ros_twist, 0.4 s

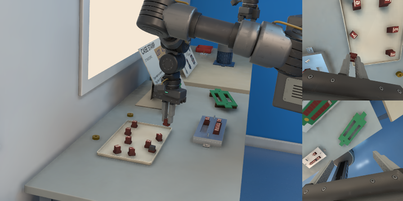R 465 -341 333, 0 0 -100, 0 -100 0, 110. L 490 185 67, 0 0 -100, 100 -1 0, 15. Camera -222 1287 561, 55 -77 -31, -80 -60 7

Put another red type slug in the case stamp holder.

right_twist: {linear: {x: 0.000, y: 0.000, z: 0.000}, angular: {x: 0.00, y: 0.00, z: 0.00}}
right_gripper: {position: 0.110}
left_twist: {linear: {x: -0.056, y: -0.114, z: 0.029}, angular: {x: 0.00, y: 0.00, z: -2.03}}
left_gripper: {position: 0.010}
